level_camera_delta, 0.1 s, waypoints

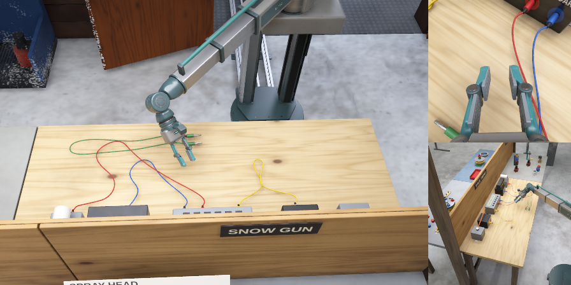R -71 1240 827, 45 69 -57, -76 -5 -65, 28. Base. Camera 1328, 2 81 59, 100 -2 0

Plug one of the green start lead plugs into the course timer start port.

R472501568504467500500 B500500500
